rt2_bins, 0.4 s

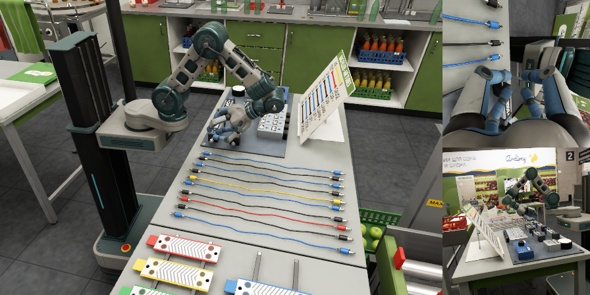R 377 -62 944, -81 6 -58, -36 73 58, 34, tips 0 -27 157, 27 0 157, 0 27 157, -27 0 157. Base. Camera 571 -1043 1584, -14 80 -59, 99 17 -1

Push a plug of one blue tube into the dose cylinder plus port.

0 110 102 96 125 116 128 199 128 128 128 128 128 128 128 128 128 128 128 128 128 128 128
